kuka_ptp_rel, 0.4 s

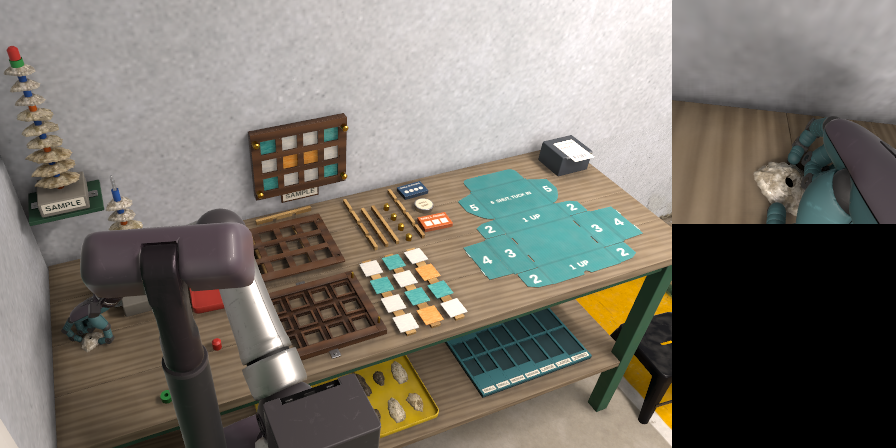R joints -6 57 30 78 10 29 -46, 562 342 -5, -20 6 -98, 49 87 -5, 25, tips 17 19 107, 17 75 106, 6 44 64, -10 41 57, -22 41 53. Torso joints 621. Base. Camera -525 163 1152, 71 -30 -64, -38 -92 1

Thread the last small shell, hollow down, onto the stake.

PTP_REL {A1 2.26, A2 -7.46, A3 1.36, A4 5.40, A5 2.75, A6 -2.83, A7 3.63}
GRIP(10.8)
SET_index({index_x 0.2, index_y -1.0, index_z -0.3})
SET_middle({middle_x 0.0, middle_y 1.0, middle_z -0.5})
SET_ring({ring_x -0.4, ring_y 1.1, ring_z -0.7})
SET_little({little_x -0.3, little_y 0.9, little_z -1.8})
